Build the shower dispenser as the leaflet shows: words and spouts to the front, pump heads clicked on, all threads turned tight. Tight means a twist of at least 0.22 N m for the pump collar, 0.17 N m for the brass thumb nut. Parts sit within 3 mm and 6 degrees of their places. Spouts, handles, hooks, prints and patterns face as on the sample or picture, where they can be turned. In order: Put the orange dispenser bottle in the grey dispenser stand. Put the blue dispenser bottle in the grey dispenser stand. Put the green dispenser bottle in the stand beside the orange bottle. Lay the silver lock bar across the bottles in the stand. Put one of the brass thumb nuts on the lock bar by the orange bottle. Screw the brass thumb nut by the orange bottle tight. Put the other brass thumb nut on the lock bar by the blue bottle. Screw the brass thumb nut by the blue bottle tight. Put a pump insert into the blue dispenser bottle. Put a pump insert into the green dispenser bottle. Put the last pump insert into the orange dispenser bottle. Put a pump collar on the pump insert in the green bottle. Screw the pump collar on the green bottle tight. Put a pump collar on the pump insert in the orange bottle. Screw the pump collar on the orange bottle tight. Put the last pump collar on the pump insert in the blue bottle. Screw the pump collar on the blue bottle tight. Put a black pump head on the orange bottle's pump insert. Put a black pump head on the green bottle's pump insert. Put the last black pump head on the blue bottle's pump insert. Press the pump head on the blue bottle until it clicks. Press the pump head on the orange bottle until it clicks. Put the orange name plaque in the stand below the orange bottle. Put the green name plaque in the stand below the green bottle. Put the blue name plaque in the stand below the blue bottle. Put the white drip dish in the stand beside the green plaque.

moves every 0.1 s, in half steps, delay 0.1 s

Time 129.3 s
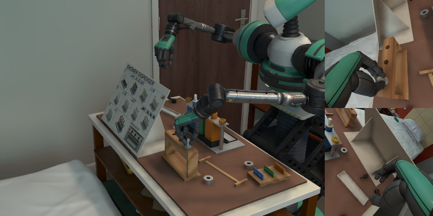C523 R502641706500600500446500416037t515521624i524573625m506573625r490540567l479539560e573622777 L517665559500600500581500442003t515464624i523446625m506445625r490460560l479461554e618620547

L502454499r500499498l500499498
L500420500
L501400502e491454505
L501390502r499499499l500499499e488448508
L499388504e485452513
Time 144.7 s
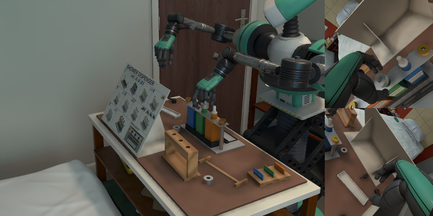C523 R501642706500600500446500416037t515521624i524573625m506573625r490540567l479539560e573622777 L538660628500600500590500543047t515484624i524422626m506423625r490460566l479461559e600605562

hold
hold
L492500494
L484500488
L488500475e513494488
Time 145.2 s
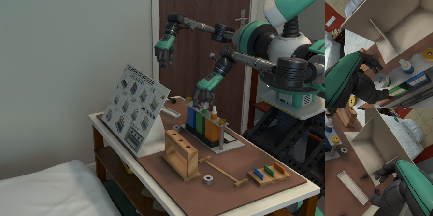C523 R502641706500600500446500416037t515521624i524573625m506573625r490540567l479539560e573622777 L537660627500600500589500545047t515484624i524422626m506423625r490460566l479461559e600605563

L492500463t500499500
L481500462t499496500
L466502471t500493500
L456500493t501492500
L456500518t504492500
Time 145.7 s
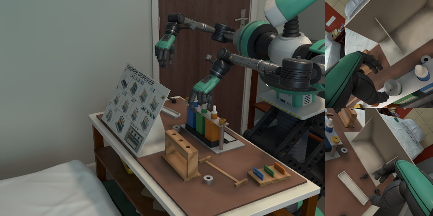C523 R502641705500600500446500416037t515521624i524573625m506573625r490540567l479539560e573622777 L531660619500600500589500545050t511487624i524422626m506423625r490460566l479461559e601605561

L473500540t505494500
L499502549t506498500
L524502541t505502500
L540502525t503505500e500496500
L543502503t500507501e512494486
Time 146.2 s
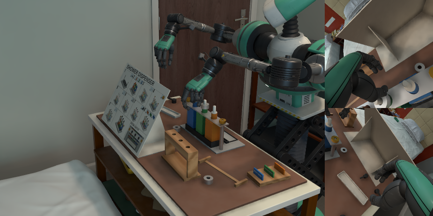C523 R501642706500600500446500416037t515521624i524573625m506573625r490540567l479539560e573622777 L529660628500600500589500545038t519476624i524422626m506423625r490460566l479461559e596605566

L541502485t497509501e520498477
L534500487t494508501e517494482
L527500498t492505500
L514500504t494502500
Lt498499500
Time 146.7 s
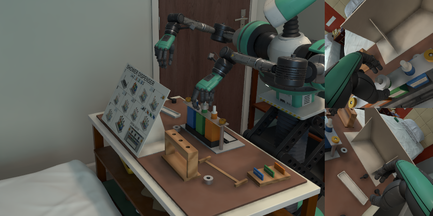C523 R502641706500600500446500416037t515521624i524573625m506573625r490540567l479539560e573622777 L538661627500600500589500545049t515486625i524422626m506423625r490460566l479461559e600604563

Lt500498500
Lt501498500
L499498498
L492498494
L484500488
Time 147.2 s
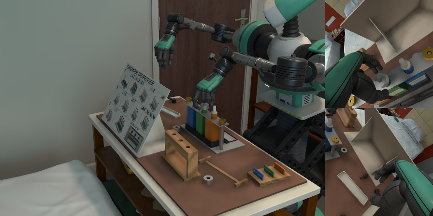C523 R502641706500600500446500416037t515521624i524573625m506573625r490540567l479539560e573622777 L538661627500600500589500545047t515484625i524422626m506423625r490460566l479461559e600604563

L488502476
L493500464
L481500462t499496500
L466500471
L456500493t501492500
